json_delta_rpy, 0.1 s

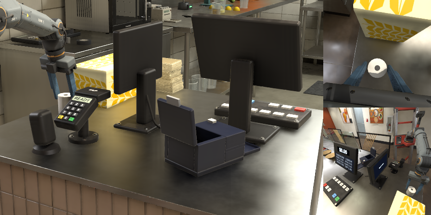R 795 -445 62, 19 -18 -96, -71 -71 -1, 70. Camera -1163 -272 625, 92 -26 -30, -26 -96 1

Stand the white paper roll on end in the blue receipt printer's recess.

{"arm": {"grip": 0.49}}
